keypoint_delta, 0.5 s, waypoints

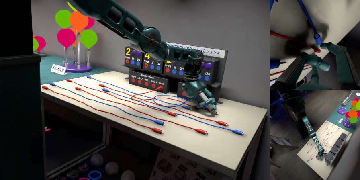R 352 358 935, 60 74 -29, 67 -67 -32, 39, tips 0 30 106, 23 14 153, -24 14 153. Base. Camera 367, 2 29 96, 100 -8 0

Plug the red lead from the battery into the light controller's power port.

R500501500497503501503497498t500500500i500500500m500500500 B500500500
